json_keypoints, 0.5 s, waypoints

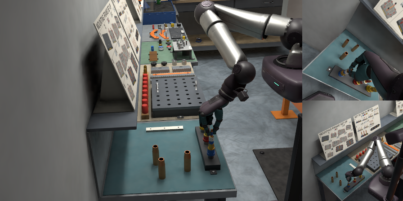R 397 128 138, -3 3 -100, 100 -7 -4, 0, tips 13 37 125, 18 55 126, 6 45 70, -10 42 61, -22 41 56. Base. Camera 650 1075 753, -5 -89 -45, -100 8 -6
{"arm": {"points": [400.8, 124.5, 257.6, 386.7, 128.6, 138.0, 406.6, 127.3, 137.3], "thumb": [12.6, 37.0, 124.7], "index": [18.3, 54.8, 126.0], "middle": [6.2, 44.8, 70.2], "ring": [-9.7, 42.3, 61.2], "little": [-22.0, 40.5, 55.8]}, "base": [0.0, 0.0, 0.000]}

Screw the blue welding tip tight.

{"arm": {"points": [400.7, 124.8, 257.6, 383.6, 129.0, 138.2, 409.3, 127.3, 137.2], "thumb": [16.6, 31.3, 124.9], "index": [16.0, 60.6, 125.8], "middle": [6.2, 44.8, 69.3], "little": [-21.7, 40.6, 55.2]}, "base": [0.2, 0.2, 0.000]}
